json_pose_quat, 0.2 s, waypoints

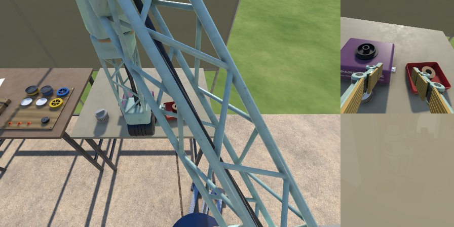R 554 514 153, 73 24 -63, 32 -95 1, 80. Base. Camera 50 235 832, 57 20 -79, 34 -94 0
{"arm": {"position": [0.554, 0.514, 0.153], "rotation": [0.065, -0.892, -0.147, -0.422], "gripper": 0.080}, "base": [0.000, 0.000, 0.000]}

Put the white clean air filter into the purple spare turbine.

{"arm": {"position": [0.507, 0.553, 0.145], "rotation": [0.083, -0.888, -0.181, -0.415]}}
